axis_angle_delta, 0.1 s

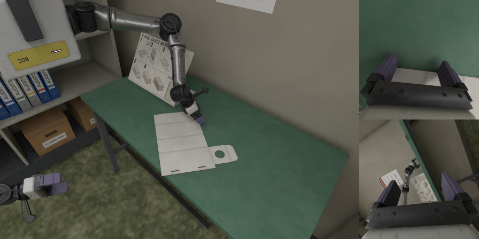R 442 -168 6, 37 92 -14, -30 -2 -95, 94. L 523 498 22, 30 49 -82, 85 -53 0, 94. Base. Camera 1046 -113 704, -55 50 -67, 67 74 1

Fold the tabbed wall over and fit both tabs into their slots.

right position: -1.1 0.8 -0.1; rotation: 0.16 -0.60 0.78 9.6
left position: -2.6 -2.6 -0.1; rotation: -0.02 0.01 1.00 6.5
base: 0.0 0.0 0.0
